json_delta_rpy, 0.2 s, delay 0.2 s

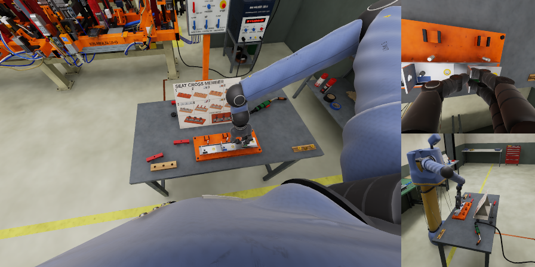R 494 -307 96, 0 -26 -97, 1 -97 26, 0, tips 0 -10 176, 15 10 177, -15 9 178. Base. Head -8 58. Camera 126 -16 844, 52 -7 -85, -14 -99 0

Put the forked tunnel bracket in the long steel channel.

{"arm": {"position": {"x": -0.3, "y": 0.2, "z": 0.3}}}
